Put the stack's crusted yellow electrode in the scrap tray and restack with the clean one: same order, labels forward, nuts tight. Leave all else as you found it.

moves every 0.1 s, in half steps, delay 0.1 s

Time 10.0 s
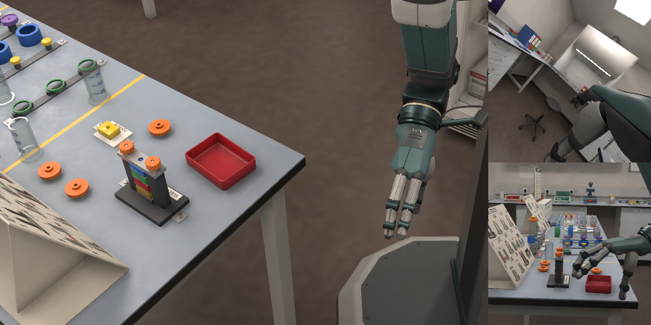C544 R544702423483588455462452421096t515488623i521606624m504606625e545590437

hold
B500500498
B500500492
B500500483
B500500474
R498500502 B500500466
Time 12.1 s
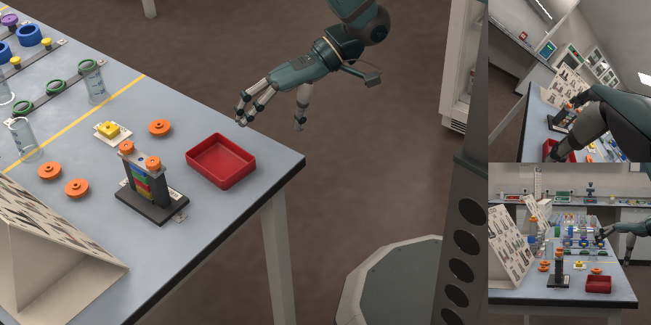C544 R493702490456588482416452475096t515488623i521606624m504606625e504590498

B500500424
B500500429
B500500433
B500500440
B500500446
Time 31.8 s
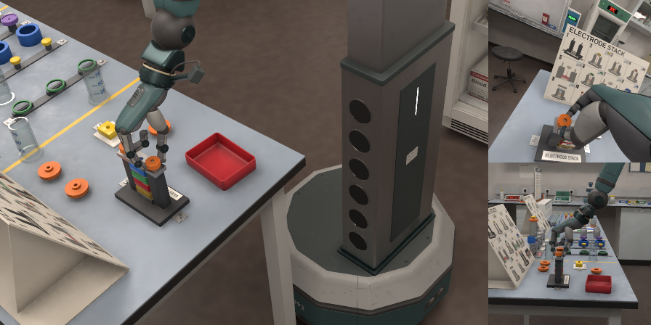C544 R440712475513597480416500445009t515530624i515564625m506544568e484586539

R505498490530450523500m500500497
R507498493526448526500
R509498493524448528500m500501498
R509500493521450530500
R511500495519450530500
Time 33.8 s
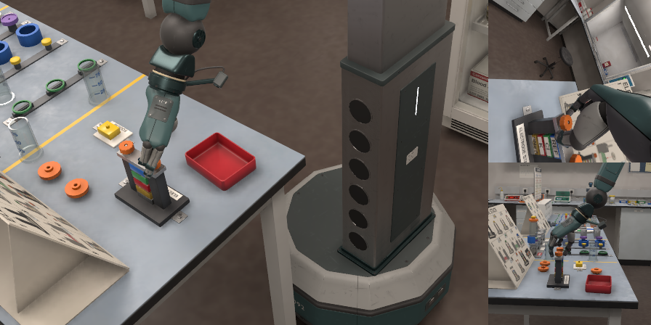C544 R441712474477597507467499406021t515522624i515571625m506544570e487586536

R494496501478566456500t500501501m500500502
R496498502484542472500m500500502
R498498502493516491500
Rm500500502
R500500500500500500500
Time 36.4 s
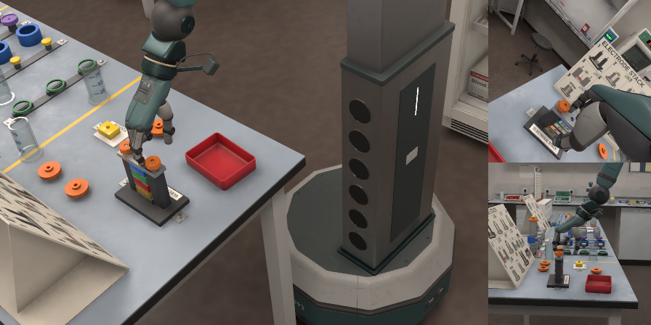C544 R441712482499600501438500422034t515515625i514584625m506544574e484582539

R534498483498498498500i501494500
R543500486498496498500i503491500
R545500496i503487501
R533500511i502485500
R510500519i501489500
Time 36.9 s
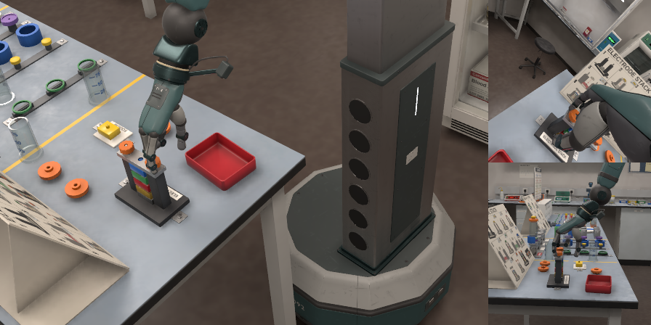C544 R450712478501600500440500420033t516514625i516580626m506544574e488580536

R490500521500502500500i499500500
R476500522502502502500i499504500
R464500521502504502500i499507500
R455500514502504502500i498510500
R451502504i497514501
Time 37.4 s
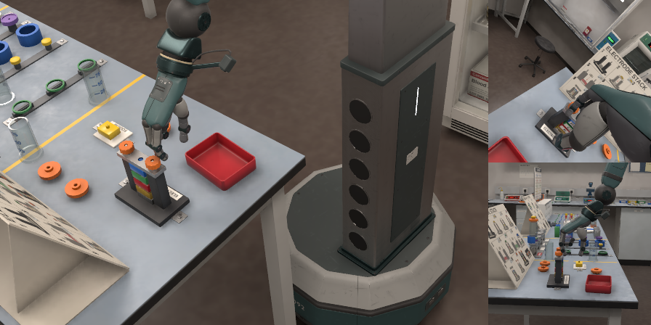C544 R447711484499600500438500421026t515515625i517568624m506544574e485580539

R465504489i497517501
R488504479i498516501
R512498479i500501500
R526498482498498498500i501496500
R534500483498498498500i502494500
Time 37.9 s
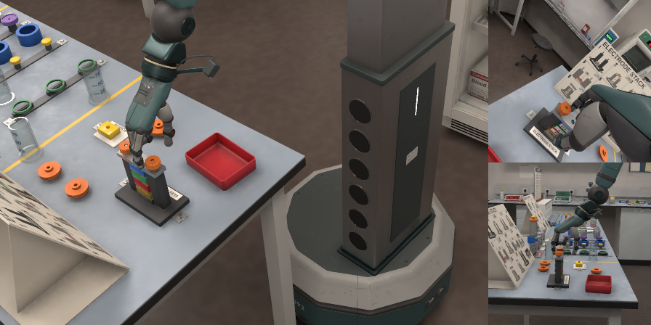C544 R443711481499600501438500421035t515515625i513586625m506544574e485582538

R543500486498498498500i503491500
R545500496498498498500i503488500
R533500511i502486500
R510498519500500500500i501489500
R490500521502500500500i499500500
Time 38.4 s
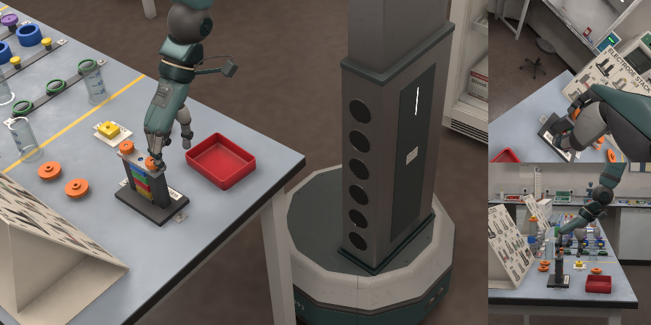C544 R451711480501600499439500421031t516514625i516576625m506544574e488580536

R474502522502502502500i499504500
R464500521502502502500
R455500514502504502500i497510501
R451502504i497514501
R465504491i497518501
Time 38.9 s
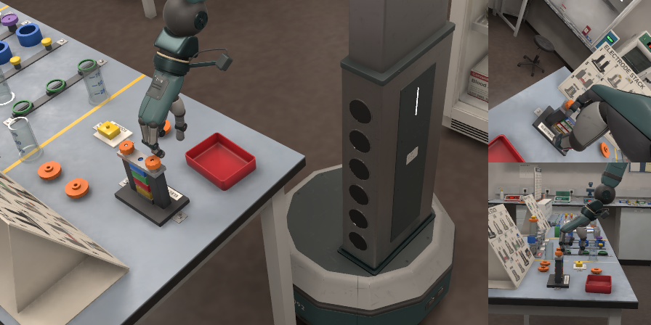C544 R445711484499600500438500422026t515515625i516568625m506544574e484580539

R488504481i498517500
R512500479500498500500i500501500
R526498480498498498500i501495500
R534500483498498498500
R541500486498496498500i503491500
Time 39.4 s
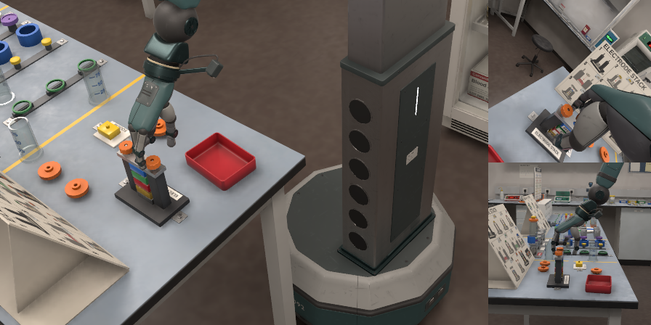C544 R444711480500600500438500422036t515515625i513588625m506544574e486582538

R544500498i504488500
R533500511500500498500i503486500
R510500519i501489500
R490500521i499499500
R476500522502502502500i499504500
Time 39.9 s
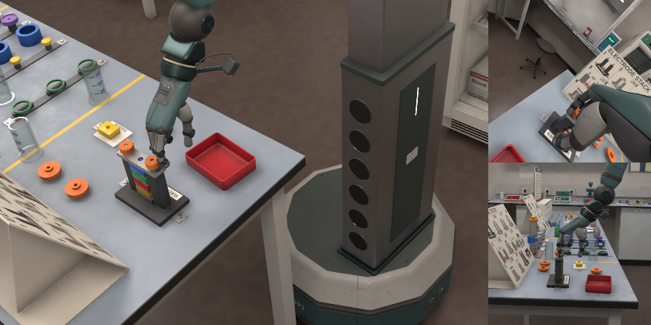C544 R450712481501600499439500421030t515515625i517574625m506544574e487580537

R464500521502502504500i498506500
R455500514502504502500i497510501
R451502506502504500500i497515501
R463504491i497518501
R486504479i498517501
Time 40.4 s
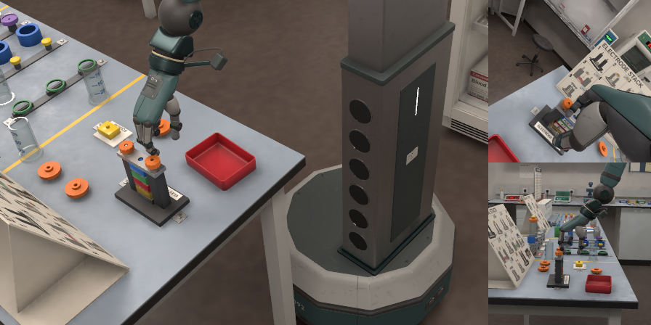C544 R442711484499600501437500422031t515515625i515577625m506544574e484581539

R512500477500498500500i500501500
R524498482498498500500i501495500
R517498489
Ri503491500
Ri503490500
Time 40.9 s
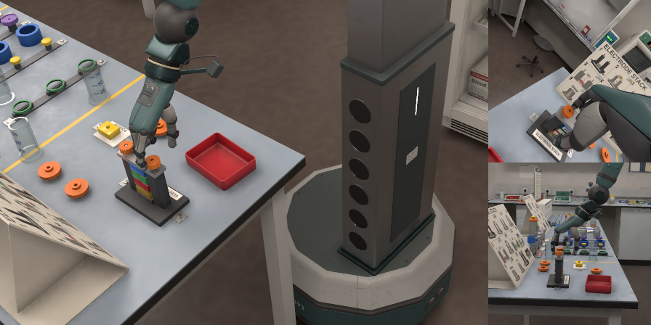C544 R443712480500600500438500421036t515515625i513586625m506544574e485582538

R508500501500500500500i503489500
R508500501i502487500
R518500500i502486500
R535500495500496498500i502485499
R542500498500496498500i503484499
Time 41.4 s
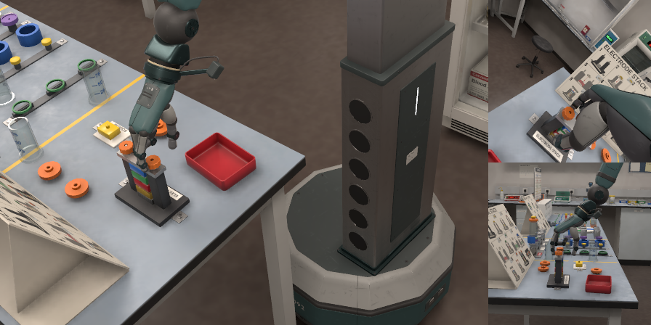C544 R445711478500600499438500421036t515514625i514587626m506544574e486581537

R539500508i502482499
R519498516i500489499
R498500520500502500500i499504501
R482502520i498509501
R470500521502502502500
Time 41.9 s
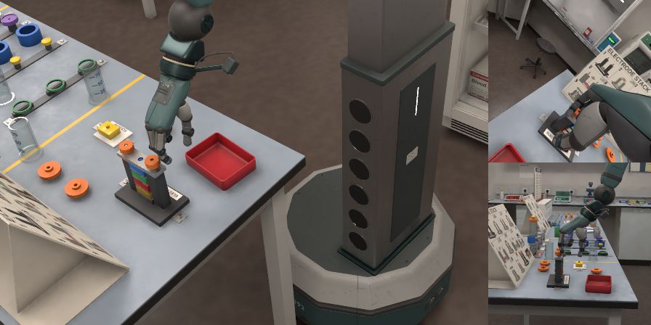C544 R450712481501600500439500421028t515515625i517572625m506544574e487579537

R460500518502502502500i498509500
R453502510502504502500i497513500
R458504494i498516501
R478504482i498517501
R502500480500498500500i500505500
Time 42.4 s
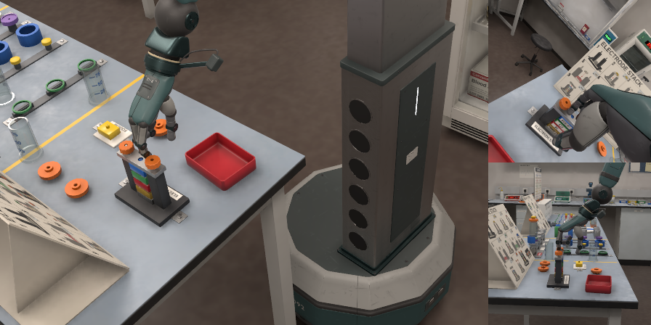C544 R441712483499600501437500422033t515515625i514582625m506544574e484581539

R520498482498498498500i501498500
R530500483498498498500i501495500
R540500484498498496500i501492500
R543500492i502489500
R536500505500498498500i501488500
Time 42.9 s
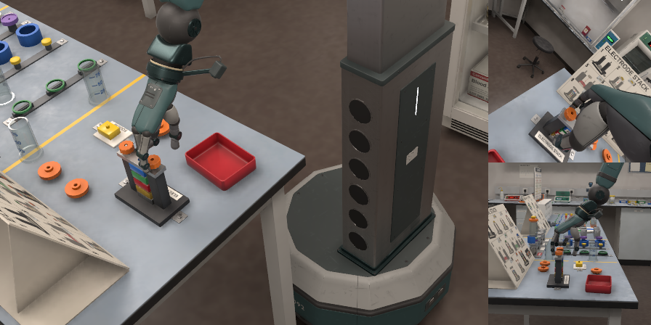C544 R448712478501600500439500421035t515515625i515586625m506544574e487581536

R517500516i500491500
R498500520500500502500i500499500
R482500522500502502500i500503500
R470500521502502502500i499504500
R458500518502504502500i498506500
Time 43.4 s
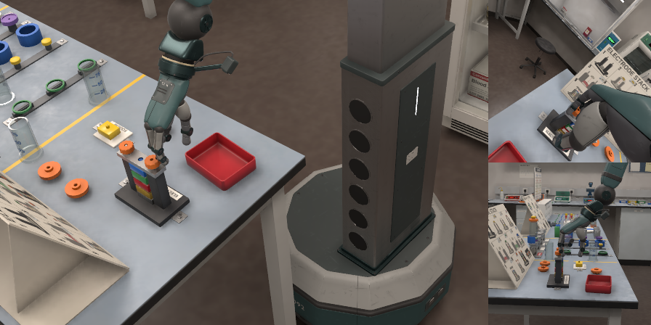C544 R450711482500600500439500421029t515515625i518573625m506544574e486579537

R449504511502504500500i497510501
R454504500502504500500i496516501
R473506486i497519501
R502502478500500500500i499508500
R522496478498498498500i501499500
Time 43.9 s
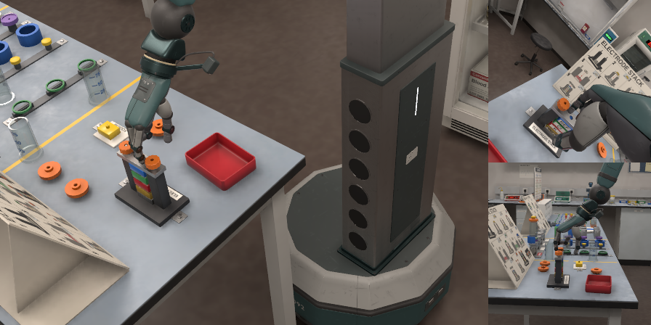C544 R441712482499600501438500422034t515515625i514584625m506544574e484582539

R518498480t499507500i501489500
R500502478t500506500i502501500
R490500477
R486496479t500504499i501496500
R488494483t501518496i501479498m500500498
